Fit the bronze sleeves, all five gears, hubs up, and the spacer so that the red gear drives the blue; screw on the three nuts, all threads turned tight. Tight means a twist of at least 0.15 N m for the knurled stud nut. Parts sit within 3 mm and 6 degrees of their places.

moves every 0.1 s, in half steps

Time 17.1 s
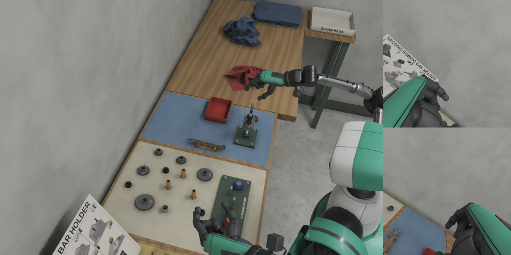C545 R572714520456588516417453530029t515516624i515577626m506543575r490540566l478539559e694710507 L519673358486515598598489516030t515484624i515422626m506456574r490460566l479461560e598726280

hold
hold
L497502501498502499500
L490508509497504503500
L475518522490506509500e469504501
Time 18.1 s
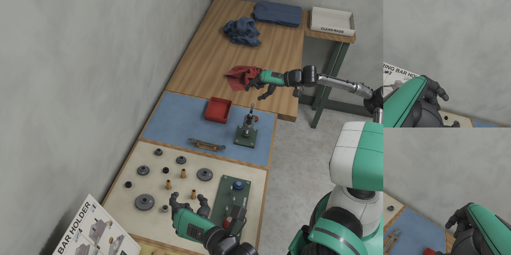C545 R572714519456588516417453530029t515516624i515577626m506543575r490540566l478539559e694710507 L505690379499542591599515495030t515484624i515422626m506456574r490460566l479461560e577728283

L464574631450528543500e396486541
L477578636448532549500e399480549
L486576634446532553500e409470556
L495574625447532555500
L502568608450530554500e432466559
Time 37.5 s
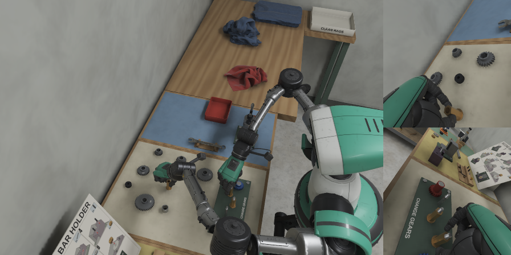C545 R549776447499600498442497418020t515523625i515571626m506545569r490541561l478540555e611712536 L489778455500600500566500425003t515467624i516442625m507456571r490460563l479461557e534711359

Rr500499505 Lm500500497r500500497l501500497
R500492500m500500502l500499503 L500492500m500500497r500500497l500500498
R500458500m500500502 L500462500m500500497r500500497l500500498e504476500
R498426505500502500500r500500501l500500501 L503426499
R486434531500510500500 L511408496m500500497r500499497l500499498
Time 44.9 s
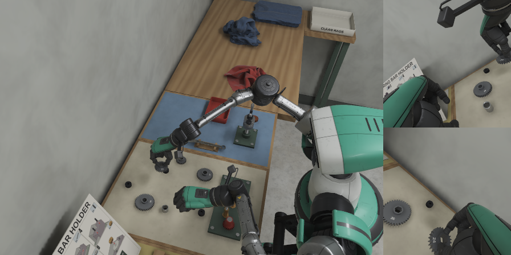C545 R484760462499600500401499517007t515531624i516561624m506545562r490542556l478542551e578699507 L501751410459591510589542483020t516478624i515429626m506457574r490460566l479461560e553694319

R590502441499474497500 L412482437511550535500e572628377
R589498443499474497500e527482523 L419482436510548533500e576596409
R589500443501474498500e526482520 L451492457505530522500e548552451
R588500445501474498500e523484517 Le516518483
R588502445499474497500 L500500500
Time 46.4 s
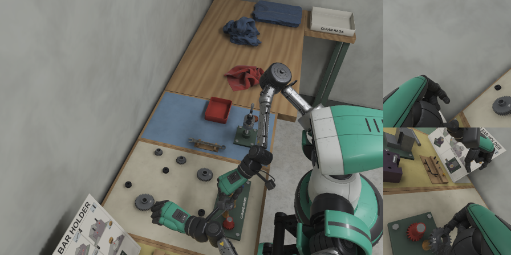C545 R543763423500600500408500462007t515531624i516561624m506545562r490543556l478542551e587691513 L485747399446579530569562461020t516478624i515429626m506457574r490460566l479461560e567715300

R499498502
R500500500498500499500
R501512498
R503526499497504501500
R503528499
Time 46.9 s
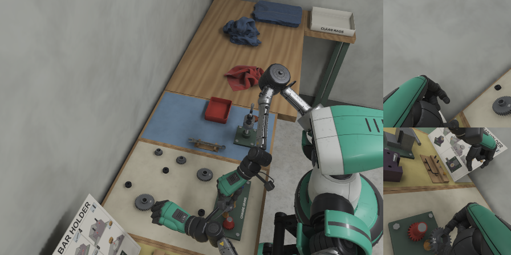C545 R543765423500600499408500462007t514531624i516561624m506545562r490543556l478542551e586693513 L485748399446579530569562461020t516478624i515429626m506457574r490460566l479461560e567715300

R501524498
R501520498
R500516500e495502496
hold
R500502500
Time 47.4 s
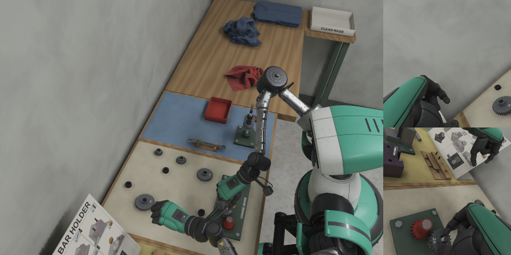C545 R543771423500600499407499463007t514531624i516561624m506545562r490543556l478542551e584695512 L484748399446579530569561461020t516478624i515429626m506457574r490460566l479461560e567715300

hold
hold
R502512501
R502524501500502500500
R500524500
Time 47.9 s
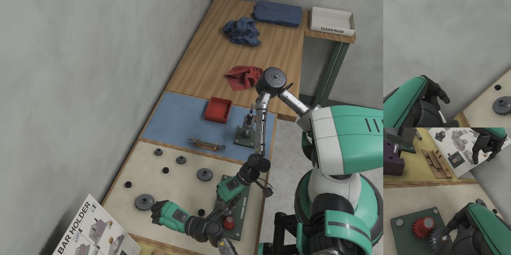C545 R543773423500600499407499463007t514531624i516561624m506545562r490543556l478542551e583697512 L485747399446579530569562461020t516478624i515429626m506457574r490460566l479461560e567715300

R500518500
R500516500
R500514500
R500508500
hold
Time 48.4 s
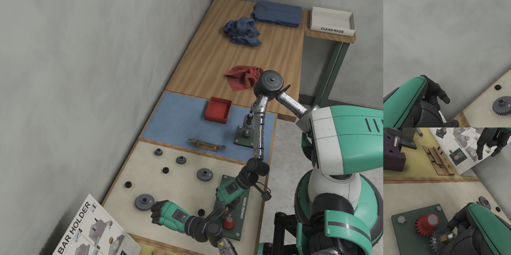C545 R543778423500600499407499464007t514531624i516561624m506545562r490543556l478542551e582699512 L484748399446579530569561461020t516478624i515429626m506457574r490460566l479461560e567715300

hold
Rt501506498i501494498
R500498500t500499500i500499500
Ri500501500
R502490501t500499500i500502500
R502458501t500498500i500502500e515474505
R497428503t500497500i500502500e527458508
R481428518500494500500t501495500i500505500m500500502r500499504l501498502e537468521
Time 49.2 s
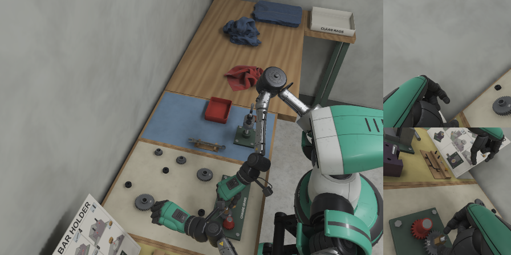C545 R543769423499600498407499464012t514527624i515564625m506545562r490543556l478542551e585694512 L484747399446579530569562461020t516478624i515429626m506457574r490460566l479461560e567714300

R463448538500486500500i500505500m500498507l501498506e541490536
R442472557500482500500i500505501m500498508r500497504l500500504
R429490571500478500500m500499507r500499505l500500503 L503500508498502499500
R425500576501476498500m500501505r500499505l500500502 L519508541491514491500
R425500576500476500500r500501503 L536512577481528483500
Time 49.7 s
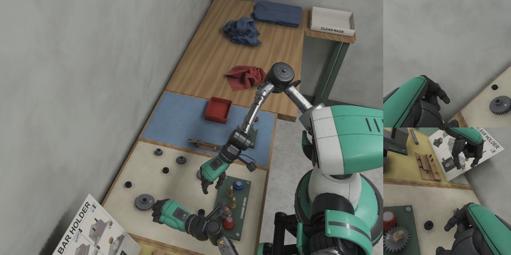C545 R527762439500600499414500449018t515524624i515571626m506543572r490540564l478540557e594697522 L486748403450581530568559457020t516478624i515429626m506457574r490460566l479461560e565713301

R425500576500476500500r500500502l500500502e508530517 L543516596475534478500
R424500578500476500500m500500501e499530508 L546516599475534478500
R425500576502476501500 L546516599475534478500e447440579
R425498576501476503500l501500501 L546514599475534478500e451440590
R425500574502476501500 L546520597476534476500e457442601
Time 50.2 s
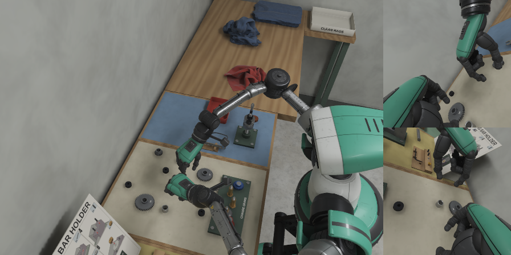C545 R509762457501600499426500433019t515523624i515571626m507543574r490540566l478540559e592707524 L498753426474594522560534428020t516478624i515429626m506457574r490460566l479461560e550697321

R423498575502476501500l501499501 L545516596477534477500e464452606
R423500575502476501500 L544522594477532479500
R427500570501478503500 L541524590476530480500
R456500544501486503500 L540526581481522485500
L537526569489514491500e482508580
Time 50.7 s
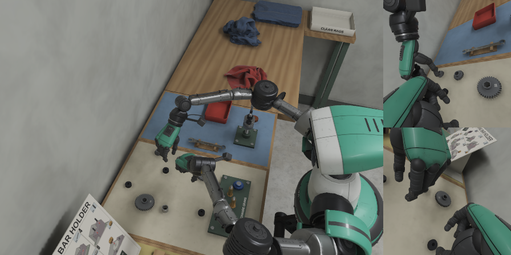C545 R489763477501600499441500419019t515523624i515571626m507543574r490540566l479539560e582715516 L510760451497600504539505408020t516478624i515429626m506457574r490460566l479461560e541692349

L524516539495506498500
L510504511
R500498500500500500500
hold
R498500499 L498500499
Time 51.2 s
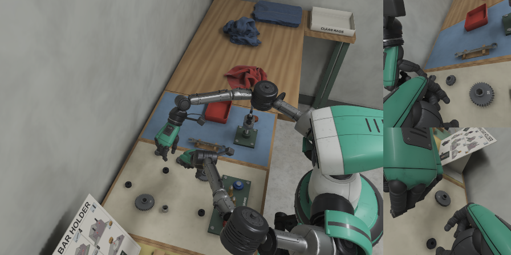C545 R489763477500600500442500419019t515523624i515571626m507543574r490540566l479539560e581715516 L515763458500600500536500407020t516478624i515429626m506457574r490460566l479461560e540692355

hold
B496493500
B491483500
B487473500
B485469500
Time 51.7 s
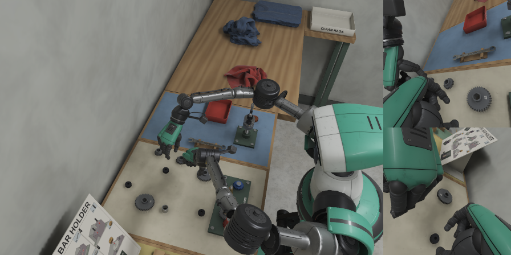C545 R493763482501600500442501419019t515523624i515571626m507543574r490540566l479539560e586715521 L519763462500600500536500407020t516478624i515429626m506457574r490460566l479461560e544692360

B486471500
B490480500
hold
hold
hold
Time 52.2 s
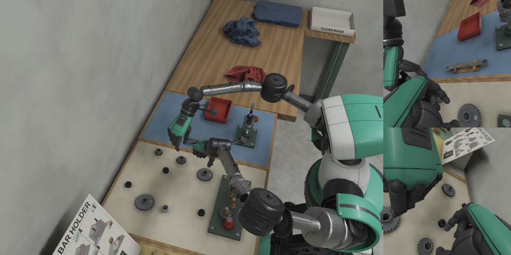C545 R500762490500600500442500419019t515523624i515571626m507543574r490540566l479539560e593715529 L526762471500600500536500407020t516478624i515429626m506457574r490460566l479461560e551692368

hold
hold
hold
hold
hold
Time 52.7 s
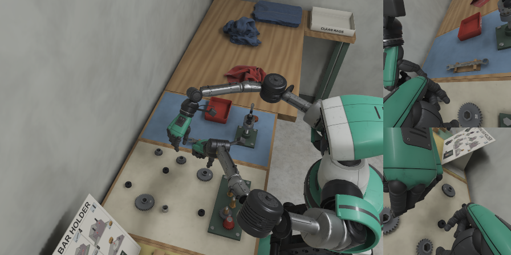C545 R500762490500600500442500419019t515523624i515571626m507543574r490540566l479539560e593715529 L526762471500600500536500407020t516478624i515429626m506457574r490460566l479461560e551692367

hold
hold
R503518503 L503518503
R504538506500502500500 L505540504
R504548506 L503550503
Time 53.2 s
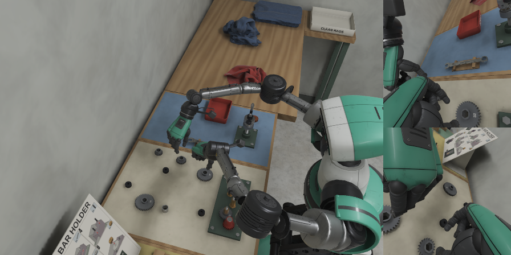C545 R500765490500600500442500419019t515523624i515571626m507543574r490540566l479539560e593717529 L526765470500600500536500407020t516478624i515429626m506457574r490460566l479461560e550694368

R502548505500502500500 L503548503
R505546504499502502500 L503548503e495510515
R505544504 L503546503e496510520
R503540503500502500500 L503540503
R501534503 L502534501
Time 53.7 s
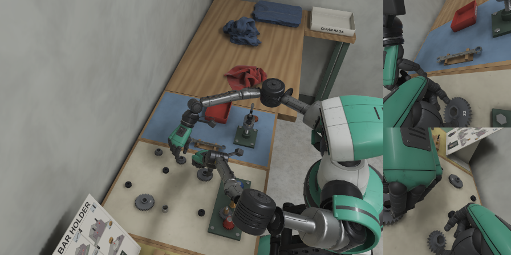C545 R501779492500600500440500420019t515523624i515571626m507543574r490540566l479539560e594722531 L527779472500600500536500407020t516478624i515429626m506457574r490460566l479461560e549697372

R500520500 L500520500
hold
Lt499500500
hold
Lt499498500i499503500
Lt500496500i500505500
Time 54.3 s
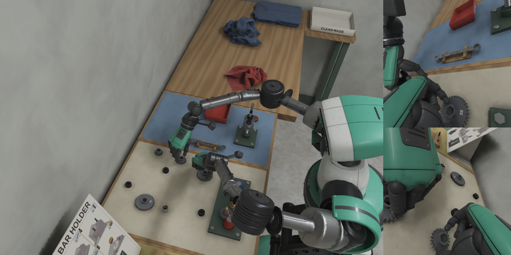C545 R501782492500600500440500420019t515523624i515571626m507543574r490540566l479539560e594724531 L527782472500600500536500407019t515477624i515430625m506457574r490460566l479461560e548698373

hold
Lt500496500i500506500
Lt500497500i500506499
Lt500497500i500507499
Lt500497500i501506500
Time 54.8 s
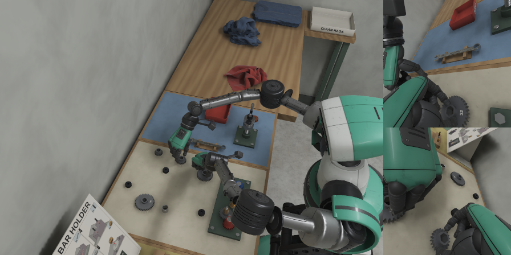C545 R501782492500600500440500420019t515523624i515571626m507543574r490540566l479539560e594724531 L527782472500600500536500407009t515471624i515436626m506457574r490460566l479461560e548698373

Lt500496500i500499500
Li500499500
Lt500498500i501505499
Lt501492498i502513497m500500498r500500498l500500498
Lt501486496i503520494m500500497r500500497
L501496498t502483494i503520493m500500497r500500497l501500497
L501462498t502482494m500500497r500500497l501499497
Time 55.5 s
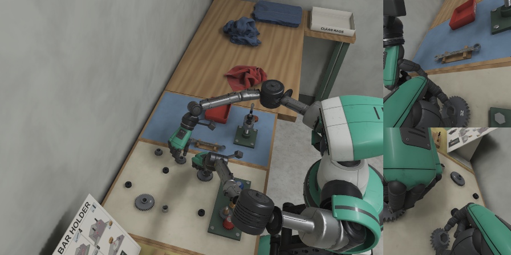C545 R501782492500600500440500420019t515523624i515571626m507543574r490540566l479539560e594724531 L527781472500600500536500407007t515469624i516439625m506457571r490460563l479461557e548698373

L502424496m500500497r500500497
L511406490m500500497r500500497l501500498e516464470
L525412478m500500497r500500497l500500498e521458463
L544436456500496500500e527456449
L562466435500494500500m500500497r500499497l500500498e533458436
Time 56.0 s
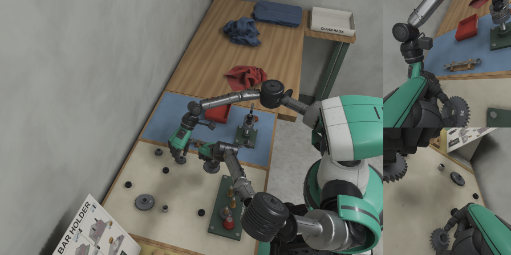C545 R501782492500600500440500420019t515523624i515571626m507543574r490540566l479539560e594724530 L533761465499600500538500407007t515469624i516439625m506456567r490460559l479460554e553689363

L571488424499492497500e535466430
L573498425499492497500m500500497l500499498
L568510432
L556516444m500499498r500499499
L533510466
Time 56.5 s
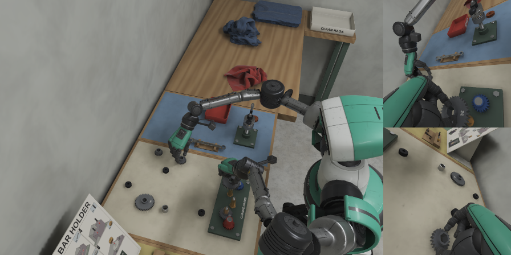C545 R501782491500600500440500420019t515523624i515571626m507543574r490540566l479539560e594724530 L550763447500600500541500409007t515469624i516439625m506456563r490459557l478459551e561684346

L512504488
Lr499499499l500499499
hold
L502500501
L500512500501496503500
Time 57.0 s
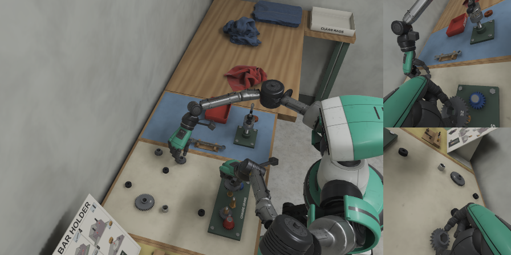C545 R501782492500600500440500420019t515523624i515571626m507543574r490540566l479539560e594724531 L551763447500600500542500409007t515469624i516439625m506455563r490458556l478458551e562685345

L500524500503494503500e496498514
L500528500501496503500
L500522500
L500520500
L500516500
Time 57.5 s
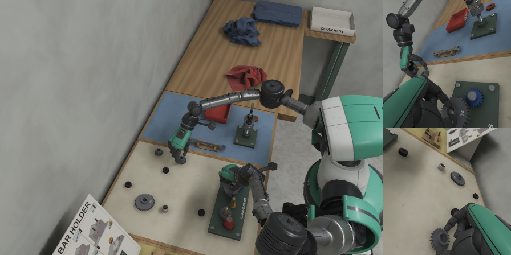C545 R501782492500600500440500420019t515523624i515571626m507543574r490540566l479539560e594724530 L550770447498600501544501410007t515469624i516439625m506455563r490458556l478458551e560686347

L500508500
hold
hold
hold
hold
L500512500500498500500
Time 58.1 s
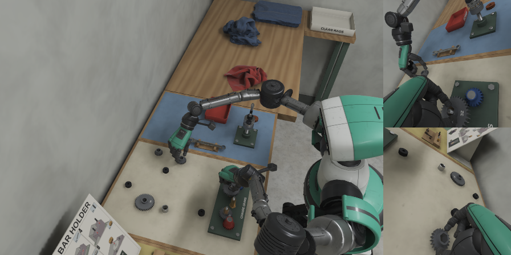C545 R501782492500600500440500420019t515523624i515571626m507543574r490540566l479539560e594724530 L550771447498600501544501410007t515469624i516439625m506455563r490458556l478458551e559686347

L500524500500496500500t503482494r500499500
L501524498500496500500
L501518498
L503514499
L502512501
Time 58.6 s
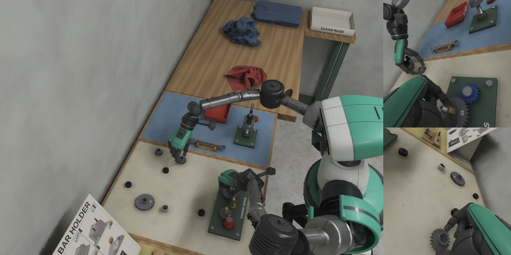C545 R501782492500600500440500420019t515523624i515571626m507543574r490540566l479539560e594724530 L550777447498600501546501411007t516469624i516439625m506455563r490457556l478458550e556690349

L502506501
hold
hold
Rt500504501i500495500 L500502500t501491497i501509497
Lt500501500i500501500
Rt500504500i500494500 Li500499500
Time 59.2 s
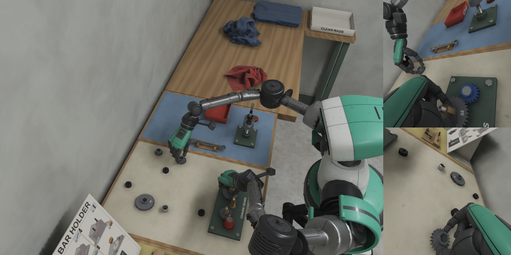C545 R501782492500600500440500420014t515526625i516567626m507543574r490540566l479539560e594724530 L550778447498600501546502411008t516470624i516438626m506455563r490457556l478458550e556691349

Rt500506500i500494500 Lt500501500i500498500
Ri500494500 Lt500502500i500498500
Rt500505500i500499500 Lt500503500i500497500
Rt500503499i500496499 Lt500508500i500491500m500501504r500502503l501501503
Rt500507497i501491497m500500499r500500499l500500499 Lt500509500i499490499m500501506r500503504l500501503
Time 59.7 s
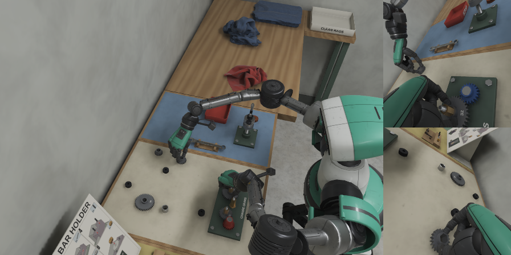C545 R501782492500600500440500420008t515530625i515564626m507543574r490540566l479539560e594724530 L550778447498600501546502411012t516472624i516436625m506455563r490457556l478458551e556691349

Rt501512496i502486495m500500497r500500497l500500497 L501500498t499509500i498491499m500500506r500502506l501502506
Rt501513496i502486495l501500497 Lm500500506l500501503
R500478500i502487496m500500497r500500497 L500478500i500501501m500500506
R500442500m500500497r500500497l501501497e503468503 L500440500t499502501i500503501m500500503r500500502l500500502e516486479
R505414494m500500497e505458504 L486422498t500497501m500500502r500500502
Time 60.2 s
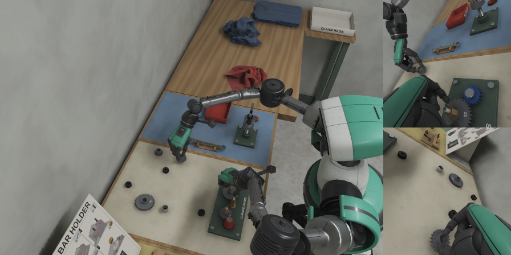C545 R500776492500600500440500420007t515530624i515561625m507544570r490540562l479539556e594721531 L550772447498600501546501411025t515482624i515427626m506456573r490460563l478460556e558689347

R516410483m500500497r500500497l500500498e510456507 L461432494t500496500i500502500r500500502
R527426468500506500500m500500497r500501497l500500498 L432456491501498498500t500496500r500500502l501500502
R542454455500520500500 L408482490m500500501r500500502
R555480439501528498500m500500497r500501498l500501498 L396498487500498500500
R564492425501530498500 L394500488l500501501
